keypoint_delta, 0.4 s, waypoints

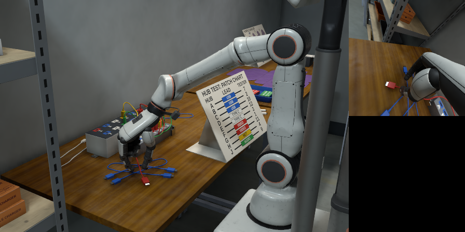R -121 627 1167, 5 100 1, -97 5 -25, 11, tips 21 44 176, 22 90 178, 9 62 106, -14 57 94, -30 56 84. Base. Camera 1560, 0 36 93, 100 -1 0

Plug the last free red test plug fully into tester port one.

R501503498496500498505499500t499500500i500500500m500500500r500500500l500500500 B500500500
